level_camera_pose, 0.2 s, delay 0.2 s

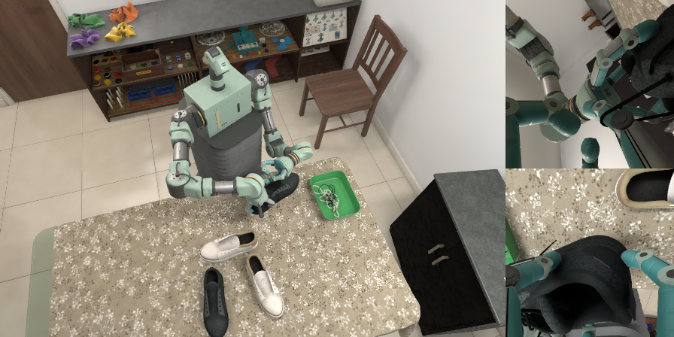R 11 1320 626, 12 98 16, -95 7 29, 88, tips 0 -46 146, 42 25 147, -53 29 146. L 35 1216 683, -76 -3 -65, 9 99 -15, 10, tips 0 -1 146, 16 -10 109, -17 -9 108. Base. Camera 1564, -1 85 52, 100 1 0
R503830407512598516405507529088t500500500i500500500m500500500 L509804421424497435509599485010t500500500i500500500m500500500 B500500500

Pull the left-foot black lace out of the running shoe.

R503830407512598517405507529073t499524494i473488495m537476492 L507801424424498435511598485009t500501500
